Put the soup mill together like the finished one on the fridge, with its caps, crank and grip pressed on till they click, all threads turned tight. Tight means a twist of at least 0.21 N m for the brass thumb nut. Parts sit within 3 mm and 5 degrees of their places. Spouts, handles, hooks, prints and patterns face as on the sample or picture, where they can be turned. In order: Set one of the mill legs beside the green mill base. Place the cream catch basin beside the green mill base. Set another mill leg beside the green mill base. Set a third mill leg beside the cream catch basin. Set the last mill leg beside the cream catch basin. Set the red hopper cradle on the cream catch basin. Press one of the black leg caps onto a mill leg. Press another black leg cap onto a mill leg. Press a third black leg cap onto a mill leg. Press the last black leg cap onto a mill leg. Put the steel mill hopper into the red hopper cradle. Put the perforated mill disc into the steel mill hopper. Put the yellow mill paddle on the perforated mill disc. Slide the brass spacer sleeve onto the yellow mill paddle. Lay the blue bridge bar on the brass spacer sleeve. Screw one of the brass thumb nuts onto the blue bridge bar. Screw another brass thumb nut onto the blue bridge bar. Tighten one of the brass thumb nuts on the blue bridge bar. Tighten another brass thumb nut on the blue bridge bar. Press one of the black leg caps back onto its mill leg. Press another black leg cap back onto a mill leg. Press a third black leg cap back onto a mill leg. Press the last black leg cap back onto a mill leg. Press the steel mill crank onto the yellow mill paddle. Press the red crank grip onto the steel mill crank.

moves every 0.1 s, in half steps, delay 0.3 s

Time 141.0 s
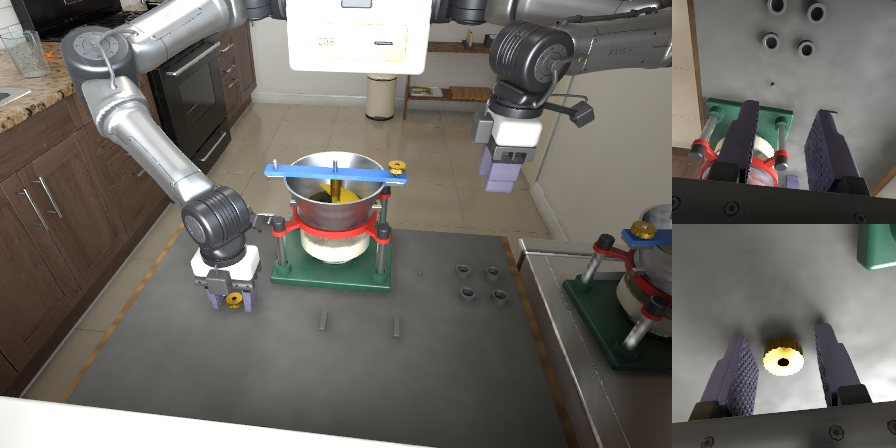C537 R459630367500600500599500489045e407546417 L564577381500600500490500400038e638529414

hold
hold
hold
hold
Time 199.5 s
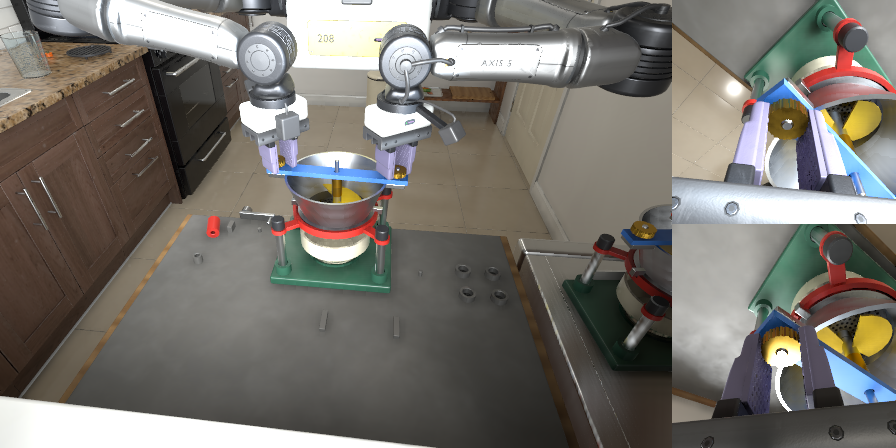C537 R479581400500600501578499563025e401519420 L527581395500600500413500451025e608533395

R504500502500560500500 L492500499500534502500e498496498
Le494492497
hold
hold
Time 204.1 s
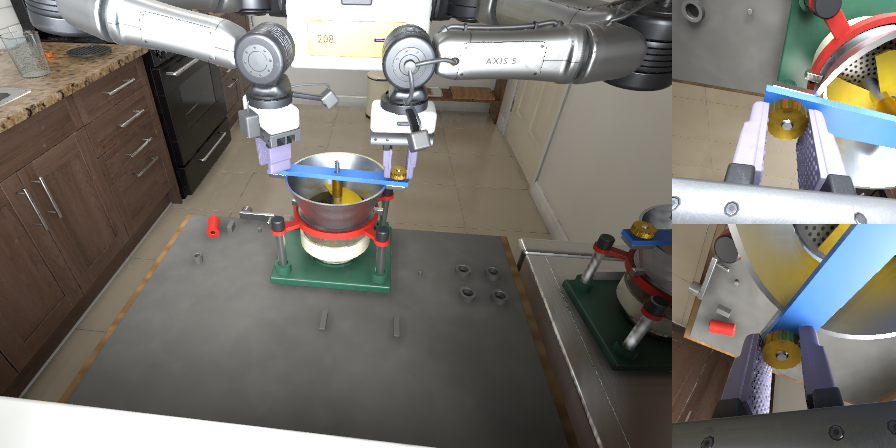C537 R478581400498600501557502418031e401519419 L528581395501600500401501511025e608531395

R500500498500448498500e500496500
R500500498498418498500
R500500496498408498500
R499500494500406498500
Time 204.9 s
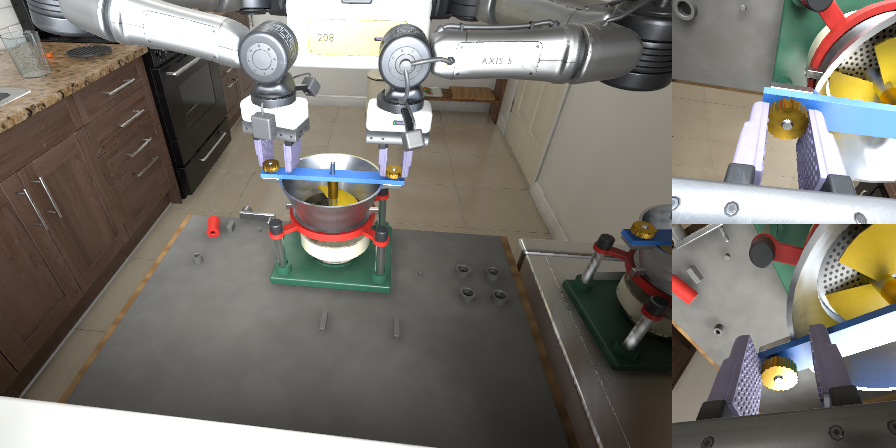C537 R478581401499600502598502481039e401518420 L527581396501600501401501512025e609531395

R514498496499404494500
R508498501500422496462e504496498
R502500502500460498500
R500500500
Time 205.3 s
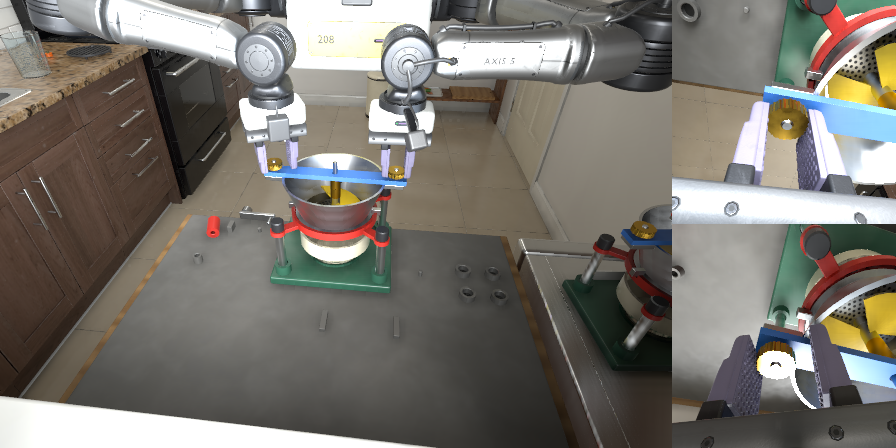C537 R479581400500600501587500549038e401519419 L527581395501600500401501512025e608531395

R500500500500498500500
hold
hold
hold
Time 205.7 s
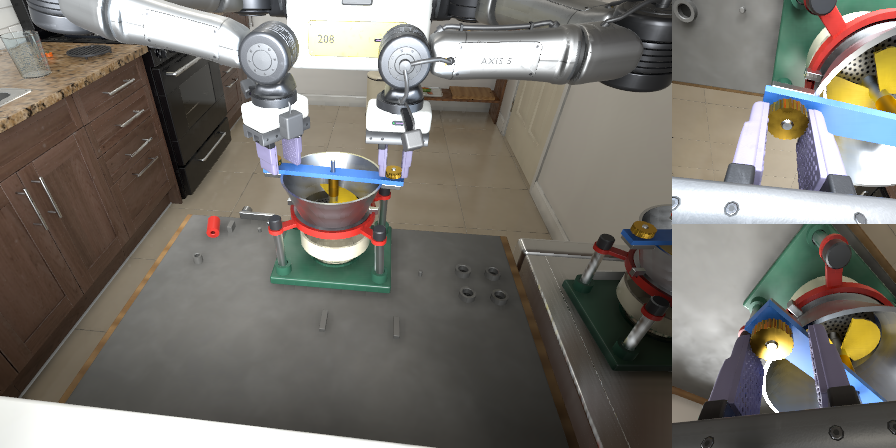C537 R479581400500600501571499570037e401518419 L527581395501600500401501512025e608531395

hold
hold
hold
R500500502500510500500
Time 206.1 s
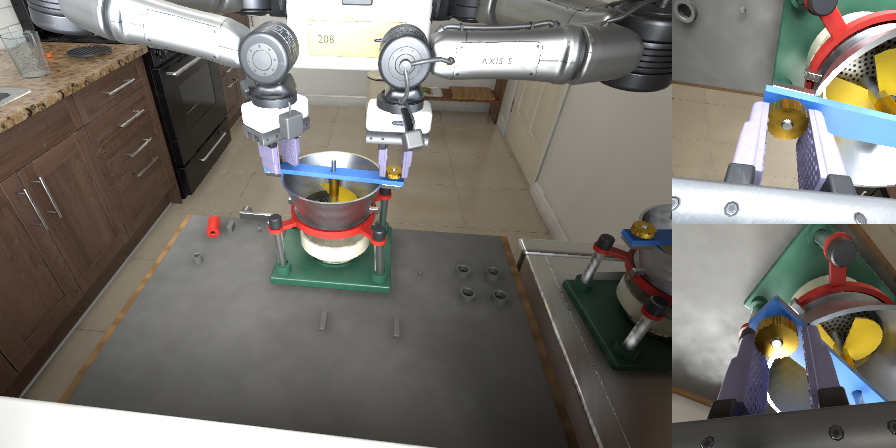C537 R479581400500600501571500570025e401518419 L527581395501600500401501512025e608531395

R500500502500532500500
R500500502500540500500
R502500504500524500500
hold
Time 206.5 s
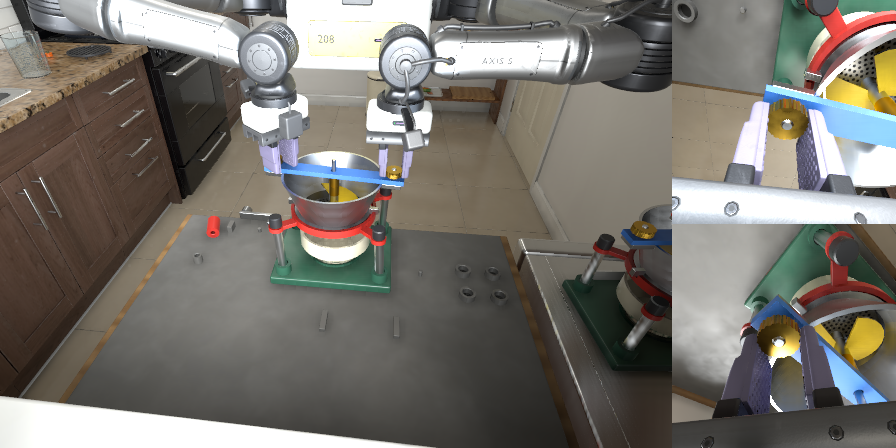C537 R479581400500600501575500566025e401518419 L527581395501600500401501512025e608531395

hold
R504500504500524500500
R502500504500544500500
R504500504500532498500
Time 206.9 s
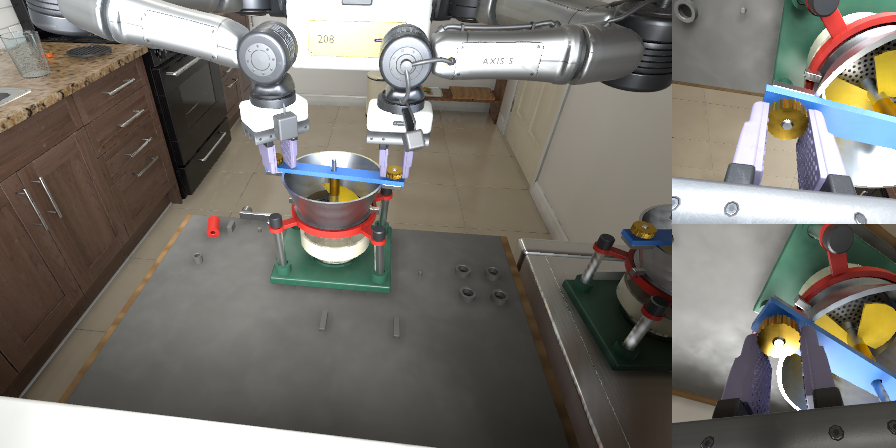C537 R479581400500600501584500554025e401518419 L527581395501600500401500512025e608531395

R507500505502514498500
hold
hold
R509500505500524500500
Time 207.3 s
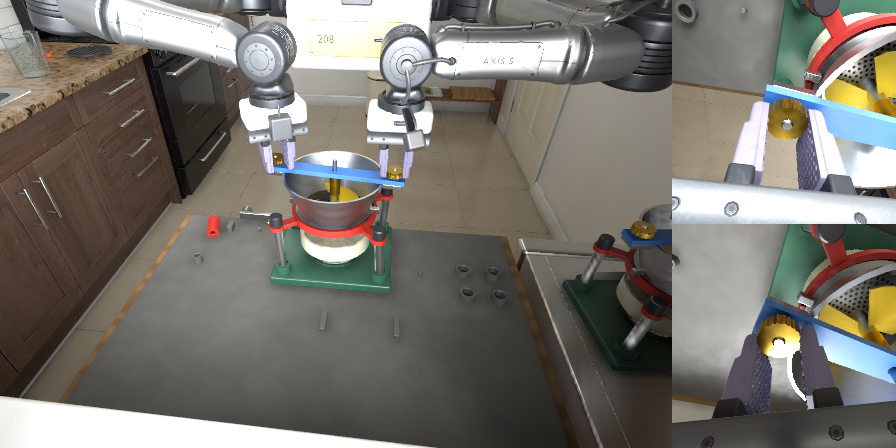C537 R478581400500600501593500536025e401519420 L527581395501600500401500512025e609531395

R509500505500544500500e508494495
R509500505502532498500
hold
hold
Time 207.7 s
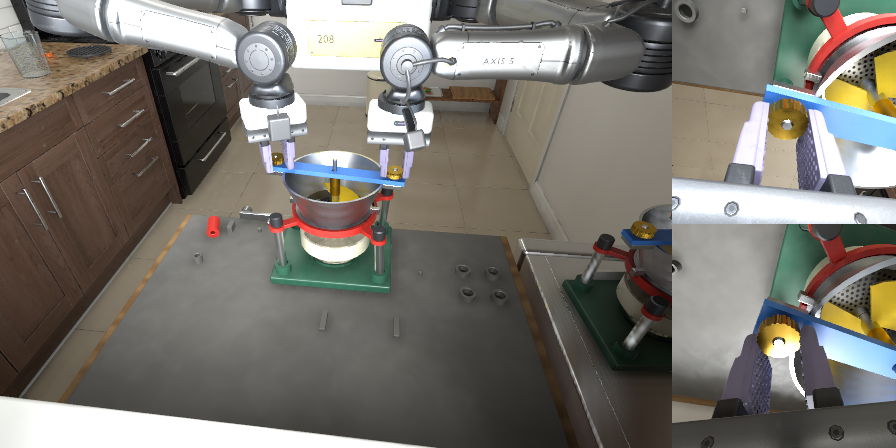C537 R478581399499600500597501525025e401518420 L527581395501600500401500512025e609531395

R506500503 L494502501
R502502502502502498515 L498504500498500502515
R502502500
L498504498500500502500
hold
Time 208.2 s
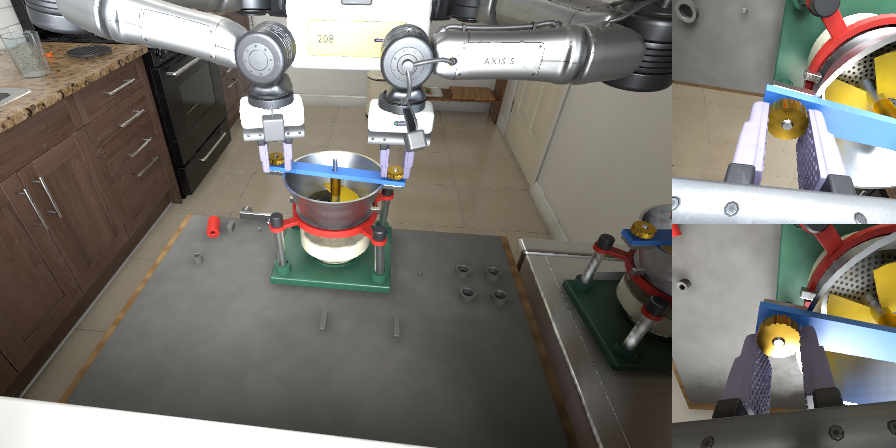C537 R478581399499600501599501517025e401518420 L528581395500600500401500512025e609531395

R498500500500500498500
R498500500
hold
hold
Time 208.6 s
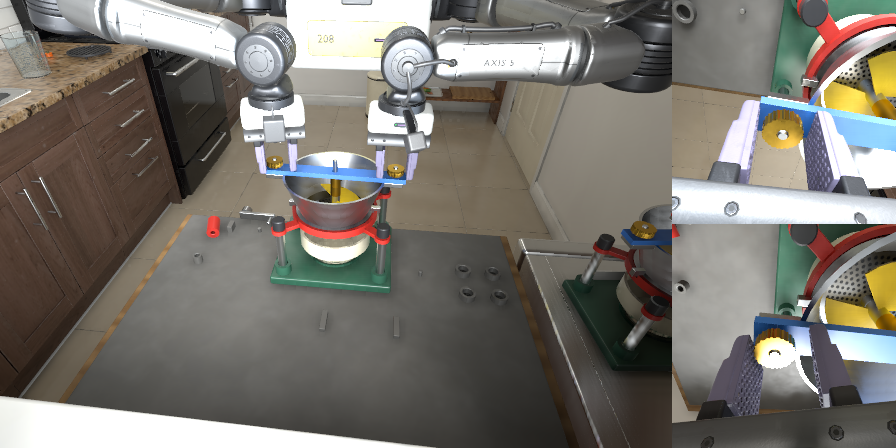C537 R478581399500600501599500516040e400518420 L527581395500600500401500511040e609531395

R495500507500492500500 L502498498500492500500
R491500511500486500460 L504496496500486500460
R493500509500490500500 L502498496500490500500
hold
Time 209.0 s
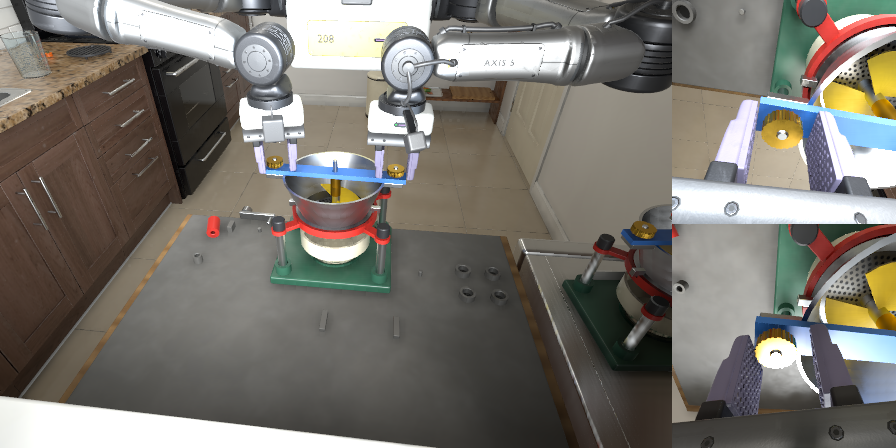C537 R478581400500600501599500517040e400518420 L527581395499600500401499511040e609531396

hold
hold
hold
L502500500500498500500
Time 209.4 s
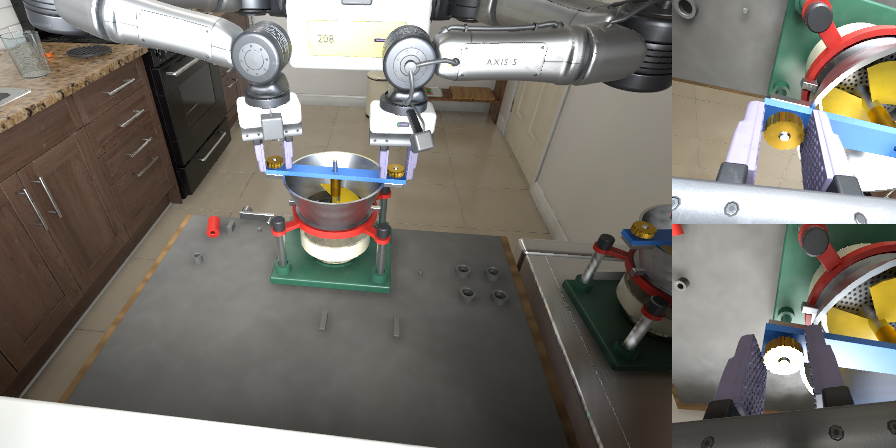C537 R477581401500600501597500523026e399518421 L528581394499600500400499505025e610531396

R502500496500498500500 L502500504500496500500
R501500494 L503500506500498500500
R501500494500518500500 L502500504500520500500
R500500498500538500500 L502500502500538500500
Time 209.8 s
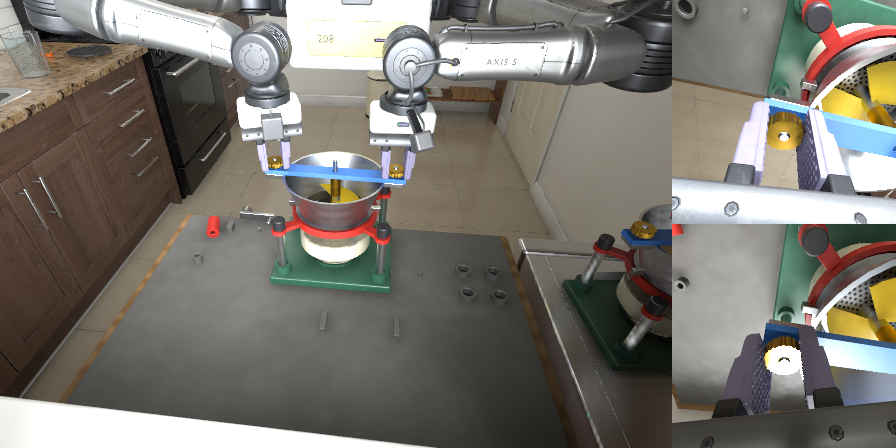C537 R477581401500600501597500523025e399518421 L528581394499600500400499504025e610531396

R500500500500530500500 L500500500500528500500
L500500500500510500500
hold
hold
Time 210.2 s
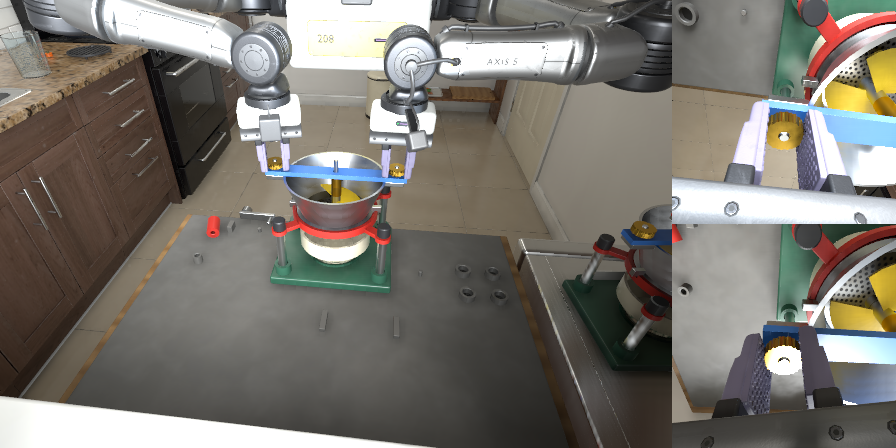C537 R477581400500600501600500508025e399519421 L528581395499600500402499520025e610531396

R500500500500532500500 L500500500500532500500
R500500500500564502500e504496498 L500500500500566500500
R500500500500576502500 L500500500500576500500
R500500500500576502500 L500500500500576500500
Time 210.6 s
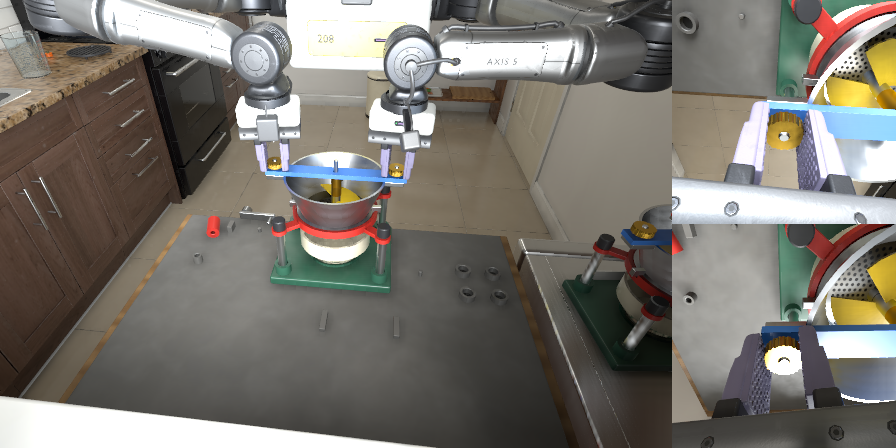C537 R477581400500600501600500503025e399519421 L528581395499600500403499524025e610531396

R500500500502576502500 L500500500500576500500
R500500500502570502500e500494500 L500500500498572500500
R500500500500544502500 L500500500498544500500e502494500
R500500500500516502500 L500500500500514500500
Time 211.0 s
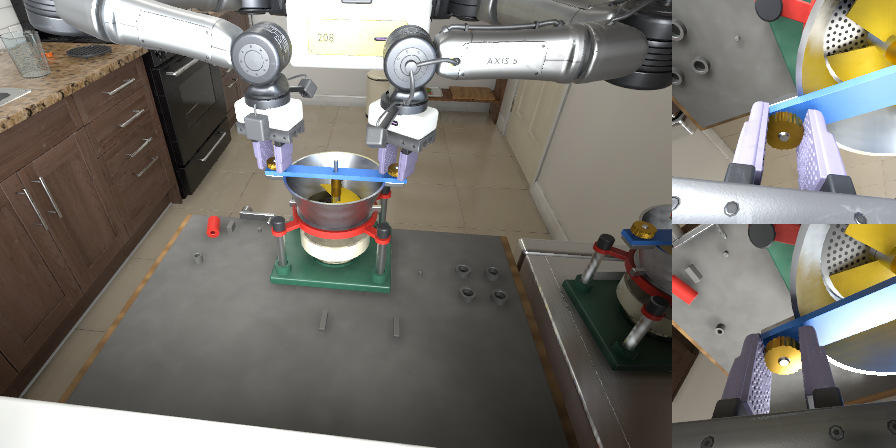C537 R477581400501600500586500448025e399519421 L528581395500600501432499573025e610530396

L500500500500502500500
hold
hold
hold
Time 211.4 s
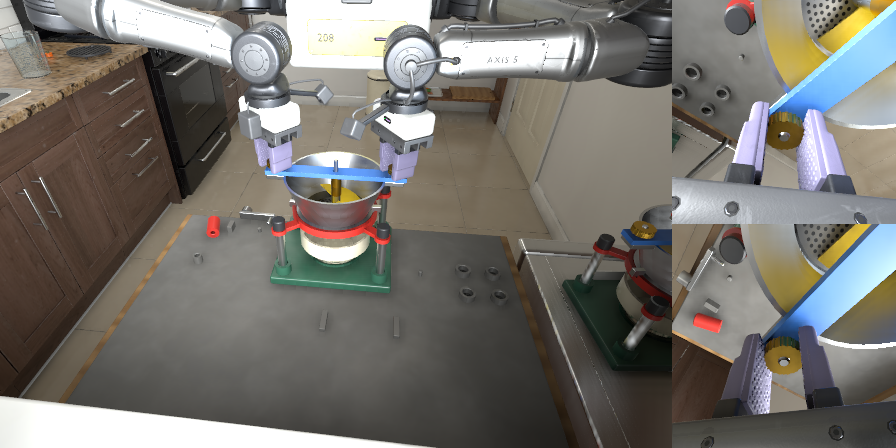C537 R477581400500600501568500427025e399518421 L528581395500600500454499589025e610530396

R500500500502500500512 L500500500500500500512
hold
hold
hold
hold
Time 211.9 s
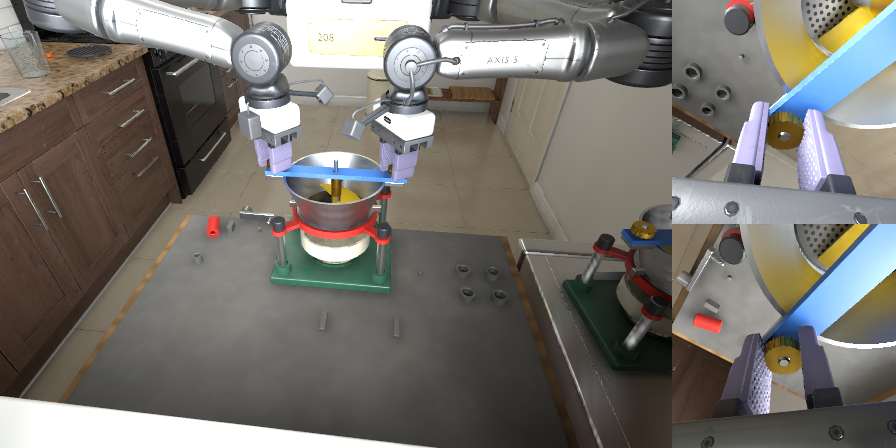C537 R477581400501600501568500427025e399518421 L528581395500600500454499589025e610530396

hold
R500500500500484500500 L500500500500476500500
R500500500498456500500 L500500500500434500500
R500500500498438500500 L500500500500406500500
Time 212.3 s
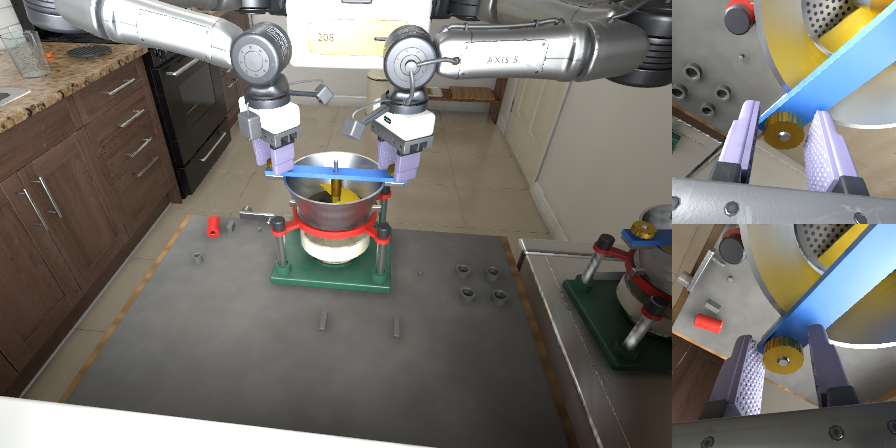C537 R477581400501600501568501427037e399518421 L528581395500600500454500589037e610530396

R500500500500432500500 L500500500500400500500e500504500
R500500500500430500500 L500500500500398500500
R500498500500432500500 L502498500500396500500
R500498500500432498500 L500498500502396500500
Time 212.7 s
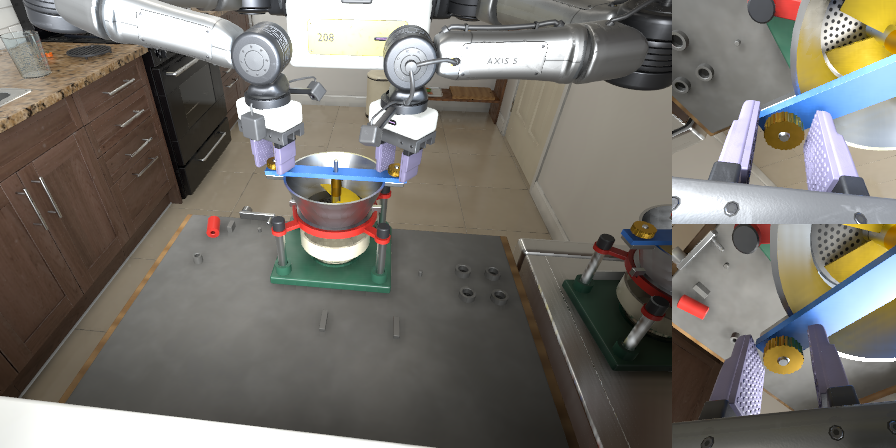C537 R477581400500600501589500455037e399518421 L528581395499600500416499554037e610531396

R500500500500430498500 L500500500502396500500e500500500
R500500500500430500500 L500502500500396500500
R500502500500432500500 L500500500500396500500
R500502500500432500500e500492500 L500500500500396500500
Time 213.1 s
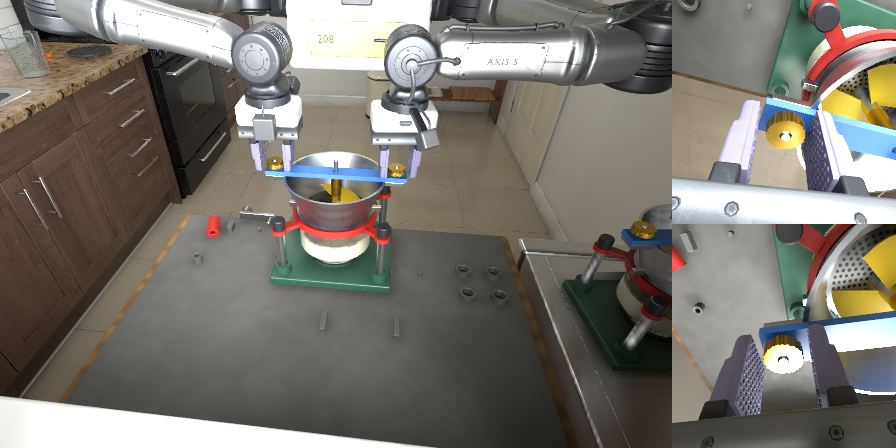C537 R477581400501600501600499506037e399519421 L528581395499600500402499479037e610532396

R500500500500432500500 L500500500500396500500
R500498500500448500500 L500500500502420500500
R500500500500474500500 L500500500500462500500
hold
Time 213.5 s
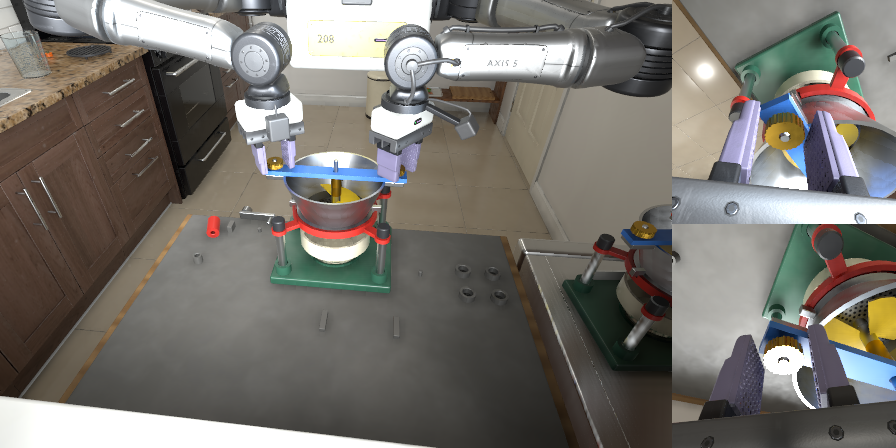C537 R477581400500600501584499555037e399518421 L528581395499600500446499416037e610534396

L500500500500500500500
R500500500500502500463 L500500500502500500463
hold
hold
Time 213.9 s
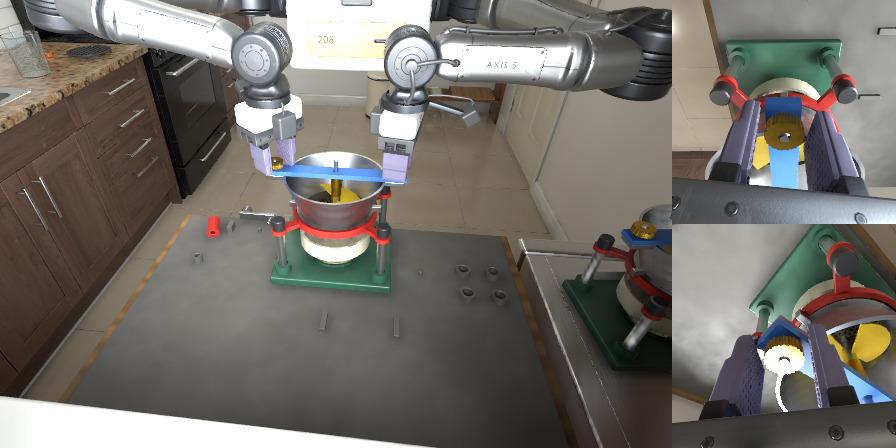C537 R477581400500600501572499569037e399518421 L528581395499600500470499405037e610535396

hold
hold
hold
hold
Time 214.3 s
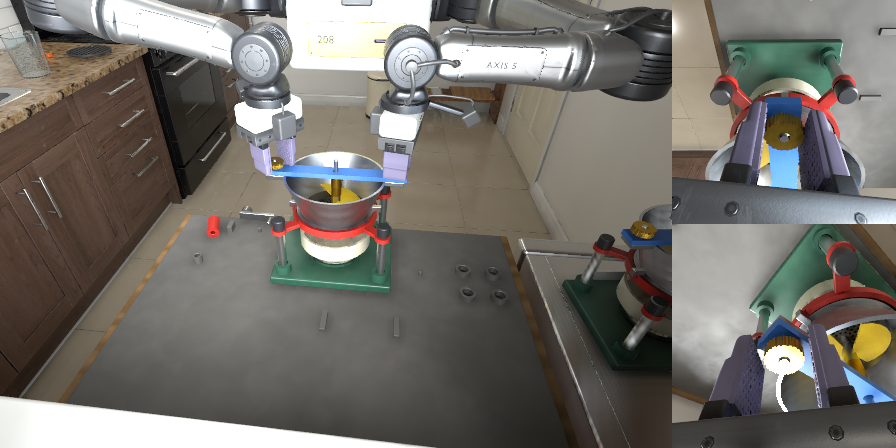C537 R477581400500600501573499568032e399518421 L528581395500600500470500405025e610535396

hold
R500500500500522500500 L500500500500524500500
R500500500500562500500 L500500500498564500500e502488500
R500500500500590500500 L500500500498590500500
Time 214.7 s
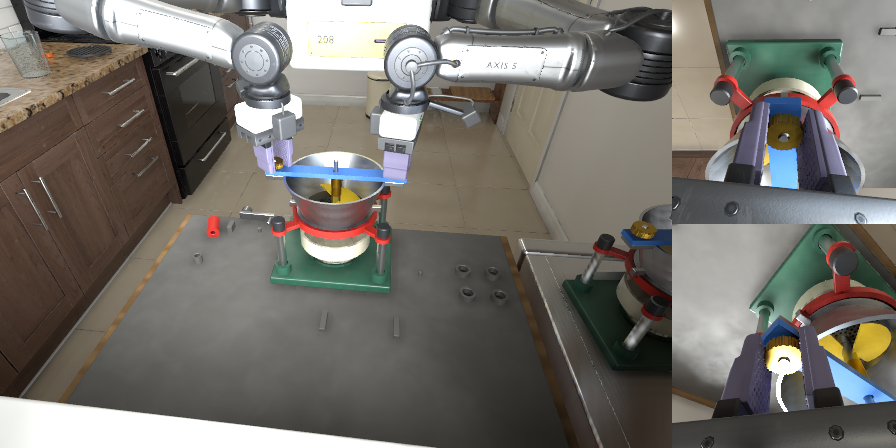C537 R477581400500600501573499568025e399518421 L528581395500600500470500405025e610535396

R500500500500598500500 L500500500498598500500
R500500500500600502500 L500500500498598500500
R500500500500600502500e500498500 L500500500498600500500
R500500500502576502500 L500500500498578500500
